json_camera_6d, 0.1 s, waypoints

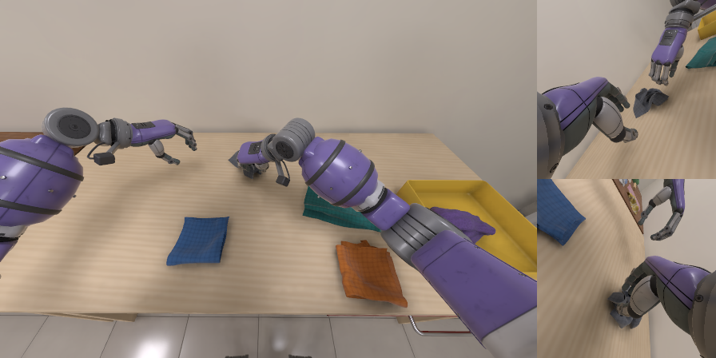R -43 -34 563, 5 29 96, -97 -23 12, 27, tips 15 26 124, 21 68 125, 4 68 125, -12 70 121. L -244 -74 517, 24 45 86, -66 73 -20, 45, tips 15 -17 124, 21 -77 125, 4 -77 125, -13 -78 122. Base. Head 0 48. Camera 1291, 0 -67 -74
{"right": {"position": [-0.043, -0.034, 0.563], "rotation": [-0.253, 0.929, -0.269, -0.966, -0.228, 0.118], "gripper": 0.027, "thumb": [0.015, 0.026, 0.124], "index": [0.021, 0.068, 0.125], "middle": [0.004, 0.068, 0.125], "ring": [-0.012, 0.070, 0.121]}, "left": {"position": [-0.244, -0.074, 0.517], "rotation": [0.716, 0.518, -0.469, -0.657, 0.726, -0.201], "gripper": 0.045, "thumb": [0.015, -0.017, 0.124], "index": [0.021, -0.077, 0.125], "middle": [0.004, -0.077, 0.125], "ring": [-0.013, -0.078, 0.122]}, "base": [0.000, 0.000, 0.000], "head": [0.002, 0.837]}

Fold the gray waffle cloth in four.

{"right": {"position": [-0.053, -0.033, 0.595], "rotation": [-0.192, 0.945, -0.265, -0.980, -0.173, 0.094], "gripper": 0.025, "thumb": [0.015, 0.029, 0.124], "index": [0.021, 0.068, 0.125], "middle": [0.004, 0.069, 0.125], "ring": [-0.012, 0.069, 0.121]}, "left": {"position": [-0.254, -0.067, 0.511], "rotation": [0.684, 0.538, -0.493, -0.684, 0.708, -0.177], "gripper": 0.045, "thumb": [0.015, -0.018, 0.124], "index": [0.021, -0.077, 0.125], "middle": [0.004, -0.078, 0.125], "ring": [-0.013, -0.078, 0.122]}, "base": [0.000, 0.000, 0.000], "head": [0.004, 0.834]}
